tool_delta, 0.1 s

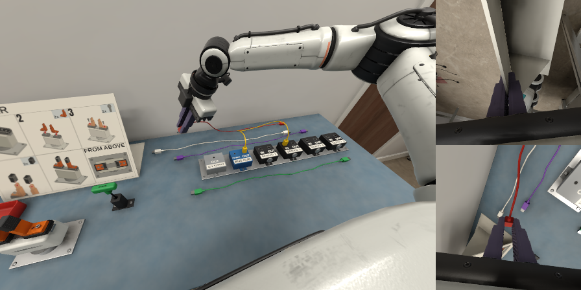R -122 316 393, -46 87 18, 47 41 -78, 15. L -560 524 -341, 53 85 -3, -37 27 89, 3. Base. Head -20 46. Camera 1332, 0 72 70, 100 0 0

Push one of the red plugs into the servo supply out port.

R508516490498508483485 L500500499500500500498 E501500
